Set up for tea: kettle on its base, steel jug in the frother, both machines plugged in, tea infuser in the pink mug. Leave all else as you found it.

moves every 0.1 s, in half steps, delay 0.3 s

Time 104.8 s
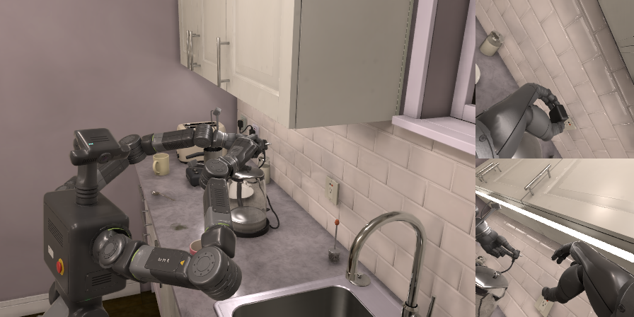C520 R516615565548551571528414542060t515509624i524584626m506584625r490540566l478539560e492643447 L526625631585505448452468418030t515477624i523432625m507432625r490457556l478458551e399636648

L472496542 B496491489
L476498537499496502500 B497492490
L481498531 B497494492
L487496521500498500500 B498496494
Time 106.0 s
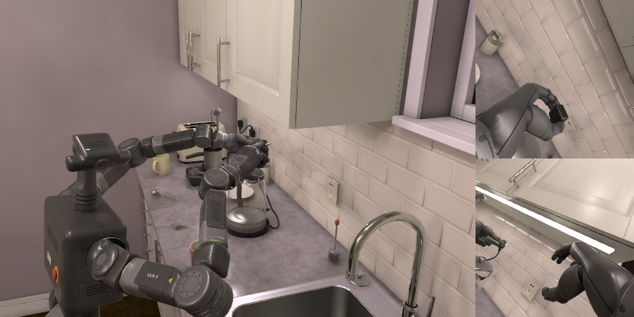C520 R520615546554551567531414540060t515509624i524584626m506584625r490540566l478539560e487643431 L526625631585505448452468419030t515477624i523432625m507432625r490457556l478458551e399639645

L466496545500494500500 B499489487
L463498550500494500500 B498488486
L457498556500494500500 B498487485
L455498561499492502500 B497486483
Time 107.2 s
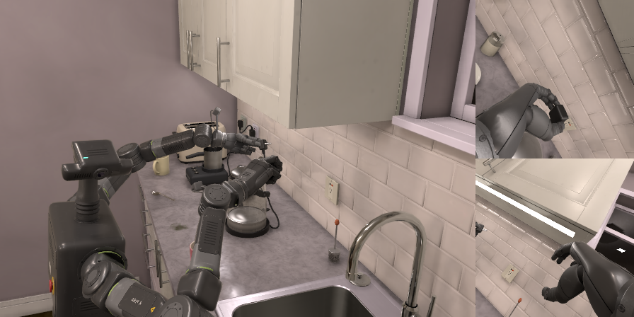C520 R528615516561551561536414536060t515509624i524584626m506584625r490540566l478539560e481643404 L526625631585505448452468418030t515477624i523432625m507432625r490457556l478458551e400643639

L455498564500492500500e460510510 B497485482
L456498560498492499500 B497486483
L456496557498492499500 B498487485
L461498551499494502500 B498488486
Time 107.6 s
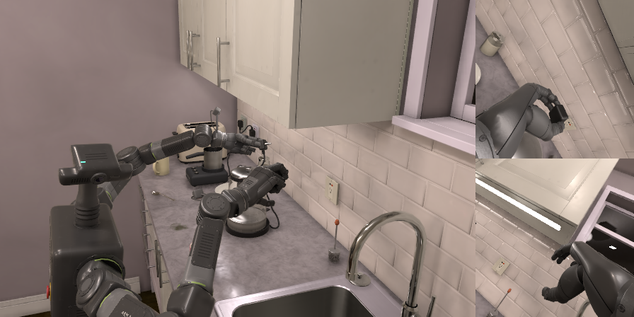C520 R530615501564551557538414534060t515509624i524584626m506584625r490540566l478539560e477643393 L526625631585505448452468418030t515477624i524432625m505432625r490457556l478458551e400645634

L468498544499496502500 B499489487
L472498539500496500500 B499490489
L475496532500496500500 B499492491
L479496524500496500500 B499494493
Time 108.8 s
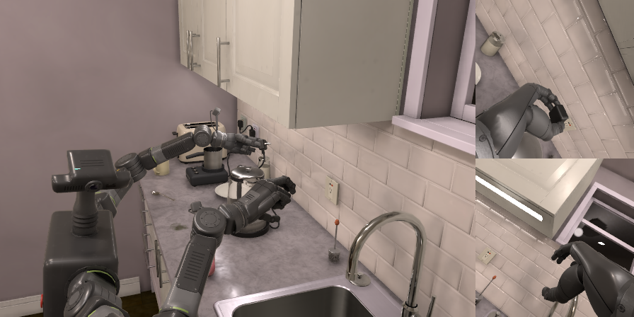C520 R532615479569551551541414531060t515509624i524584626m506584625r490540566l478539560e470643377 L526625631585504448452468419030t515477624i524432625m504432625r490457556l478458551e402649627

L463494537500494500500 B501490489
L458496543500494500500e467502501 B501488487
L454498547500494500500 B501487485
L450496552500494500500 B501486484
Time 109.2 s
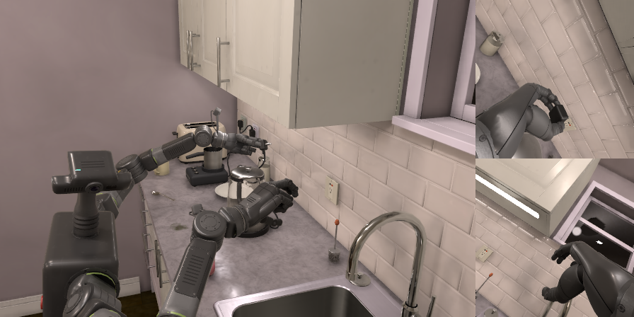C520 R533615474570551550541414530060t515509624i524584626m506584625r490540566l478539560e469643373 L526625631585504448452468419030t515477624i524432625m504432625r490457556l478458551e403650625

L450496555499492502500 B502486483
L445496561499492502500 B502484481
L442498564500492500500 B502483480
L441496563500492500500t504465487i497518494m501520491 B501483481
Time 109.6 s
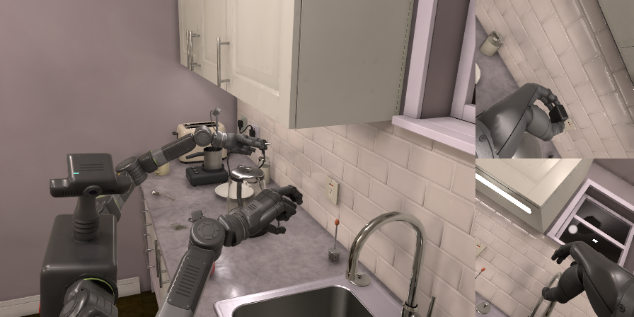C520 R534615464572551547542414528060t515509624i524584626m506584625r490540566l478539560e466643365 L526625631585504448452468419030t515477624i524432625m504432625r490457556l478458551e404651621

L440494564500492500500 B502483481
L440494564500492500500 B502483480
L441498565500492500500 B502483480
L444498562500492500500 B501484481
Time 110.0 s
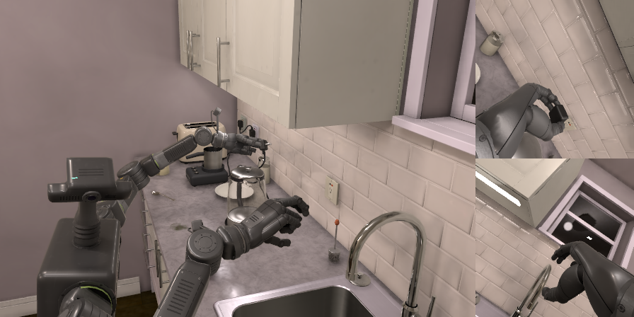C520 R535615450575551543544414526060t515509624i524584626m506584625r490540566l478539560e462643355 L526625631585505448452467419030t515477624i524432625m505432625r490457556l478458551e407653616

L445496561500492500500 B501484481
L448496558500492500500 B501485482
L450496555500492500500 B502486483
L453498552500492500500 B502487485
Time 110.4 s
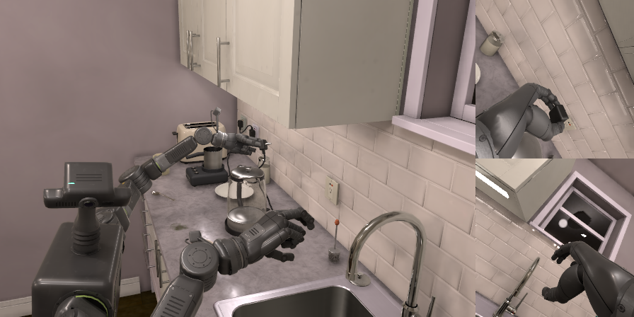C520 R536615436577551538545414523060t515509624i524584626m506584625r490540566l478539560e457643345 L526625631585505448452468419030t515477624i523432625m507432625r490457556l478458551e410655609

L458498546500494500500 B501488486
L463496540500496500500 B501489488
L468496531500496500500 B501491489
L474496527 B501493491
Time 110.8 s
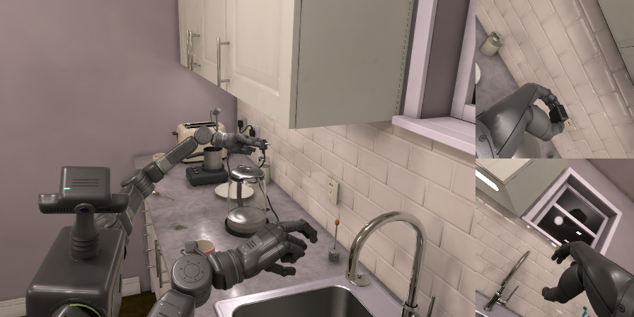C520 R535614424579551535546414521060t515509624i524584626m506584625r490540566l478539560e452643337 L526625631585505448452468418030t515477624i523432625m507432625r490457556l478458551e414657603

L482498521500496500500 B500494493
L487496515 B500496496
L492498506
hold
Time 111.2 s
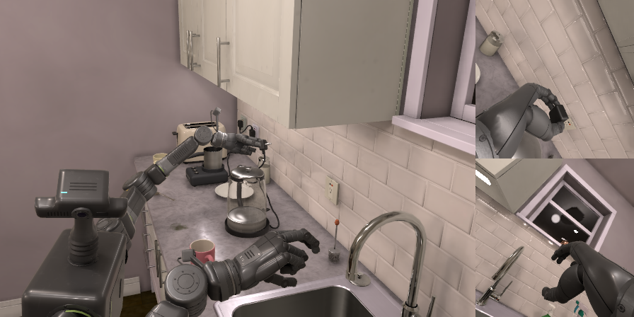C520 R534615415580551532547414519060t515509624i524584626m506584625r490540566l478539560e449643331 L526625630585505448452468419030t515477624i523432625m507432625r490457556l478458551e417657599

hold
hold
hold
L501496493
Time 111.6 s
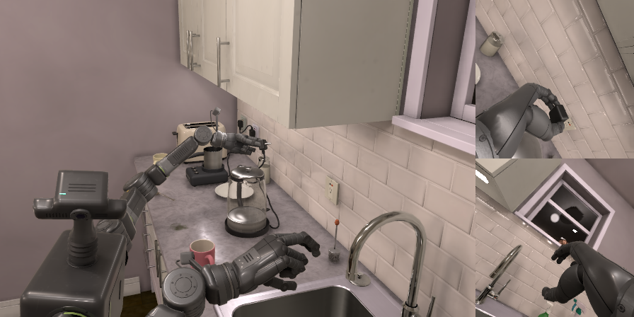C520 R534615413580551531547414519060t515509624i524584626m506584625r490540566l478539560e448643330 L526625631585505448452468418030t515477624i523432625m507432625r490457556l478458551e417657598

L510494482503496503500
L520494467505490507500
L537492445508482512500
L554494428510476516500t506465487i498517495
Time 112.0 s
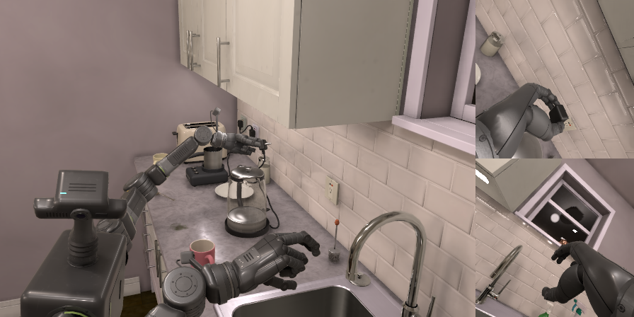C520 R534615413580551531547414519060t515509624i524584626m506584625r490540566l478539560e448643330 L526625631585505448452468418030t515477624i523432625m507432625r490457556l478458551e417657598

L568498418511472518500
L576506421513470519500
L583516431513470519500
L588526441513468516500
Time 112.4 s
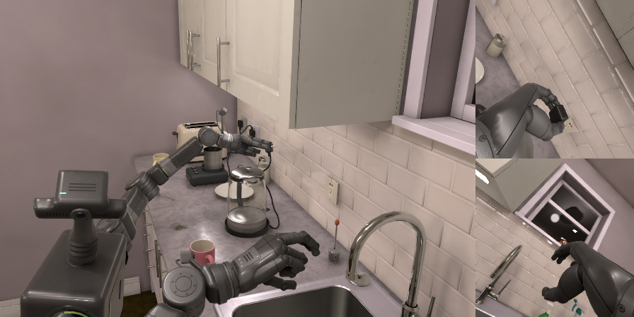C520 R534614413580551531547414519060t515509624i524584626m506584625r490540566l478539560e448643330 L533625622590513458463469412030t515477624i523432625m507432625r490457556l478458551e420656598

L587538448514468515500e589478474
L584550451514470515500e586480468
L575562453515470513500e584486464
L563572454515470510500e579498463
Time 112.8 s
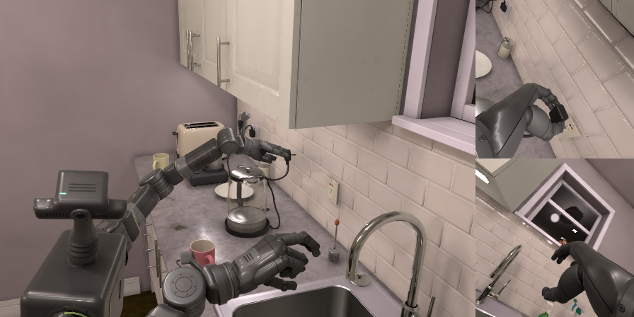C520 R534615413580551531547414519060t515509624i524584626m506584625r490540566l478539560e448643330 L549629609594528478486474405030t516477624i524431625m507432625r490457556l478458551e434652595

L549578455518470507500e567506465
L539580457516474506500
L533568468515480505500
L534550479510486503500
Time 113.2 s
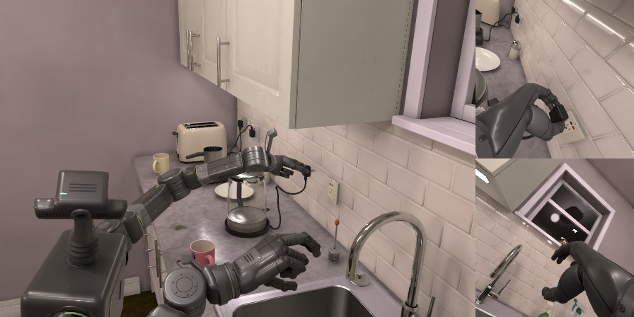C520 R534615413580551531547414519060t515509624i524584626m506584625r490540566l478539560e448643330 L565642601593537501508484402030t516477624i524431625m507432625r490457556l478458551e451650588

L531526495506490502500
L524508502
L512498505
hold
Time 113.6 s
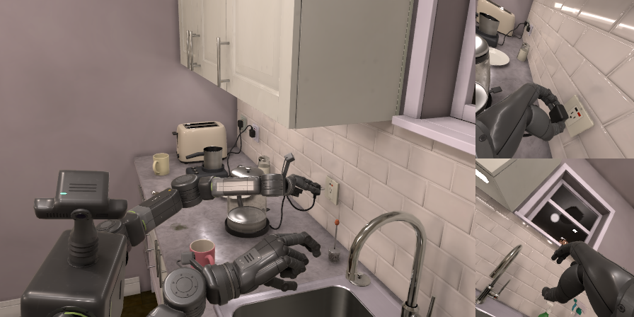C520 R534615413580551531547414519060t515509624i524584626m506584625r490540566l478539560e448643330 L573656595590539519523494403030t516477624i524431625m507432625r490457556l478458551e462652582

hold
Lt503465487
hold
L498498499
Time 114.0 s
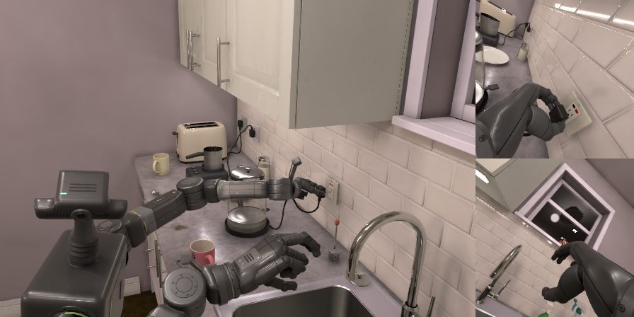C520 R534615413580551531547414519060t515509624i524584626m506584625r490540566l478539560e448643330 L576657595589540521525495403030t516477624i524431625m507432625r490457556l478458551e465653579

L500498497
hold
hold
hold
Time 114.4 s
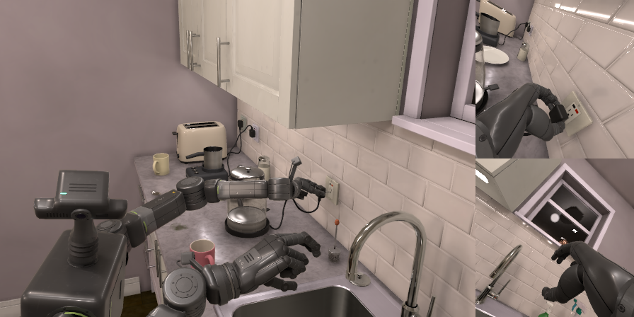C520 R534615413580551531547414519060t515509624i524584626m506584625r490540566l478539560e448643330 L576657595589540521524495403030t516477624i524432625m507432625r490457556l478458551e465653579

L502496501504500498500
L506496502508500497500
L509496505510500495500
L512496505
L512496505503498497500
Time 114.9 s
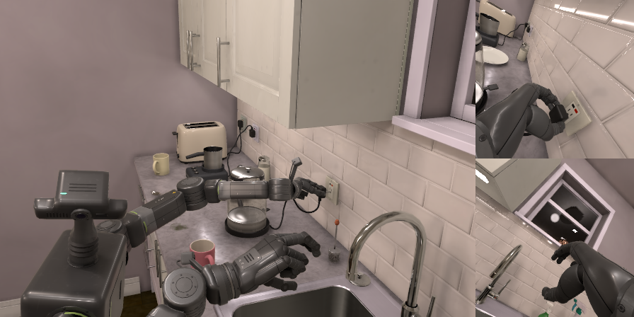C520 R534615413580551531547414519060t515509624i524584626m506584625r490540566l478539560e448643330 L577657595590539521524497403030t516477624i524432625m507432625r490457556l478458551e466653579

L513496503
L512496505
L512496505
L509496502
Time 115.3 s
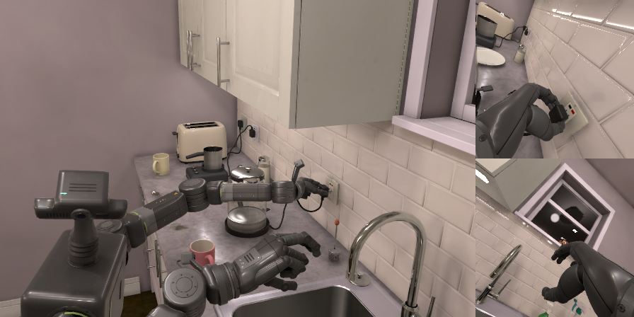C520 R534615413580551531547414519060t515509624i524584626m506584625r490540566l478539560e448643330 L579657597590537523525500403030t516477624i523432625m507432625r490457556l478458551e467653578

hold
hold
hold
hold
